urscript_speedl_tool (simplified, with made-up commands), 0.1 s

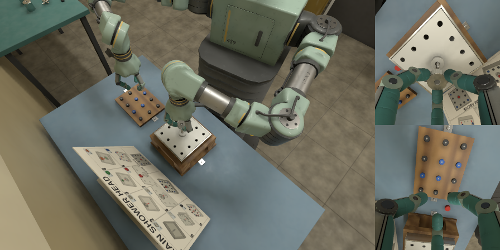R -219 648 537, 0 100 0, 91 0 41, 35, tips 0 -26 147, 22 13 147, -22 12 147. L -27 639 353, 0 100 0, 53 0 -85, 25, tips 0 20 146, 18 -10 146, -18 -10 146. Base. Camera 818, -1 88 48, 100 1 0

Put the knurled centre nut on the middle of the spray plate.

right: speedl(in_tool([0.000, 0.000, 0.000, 0.00, 0.00, 0.00]), a=5)
right: rq_move(192)
right: set_thumb([0.000, 0.000, 0.000])
right: set_index([0.000, 0.000, 0.000])
right: set_middle([0.000, 0.000, 0.000])
left: speedl(in_tool([0.003, 0.001, 0.068, 0.00, 0.00, 0.00]), a=5)
left: rq_move(238)
left: set_thumb([0.000, 0.000, 0.000])
left: set_index([0.000, 0.000, 0.000])
left: set_middle([0.000, 0.000, 0.000])
set_base([0.000, 0.000, 0.00])
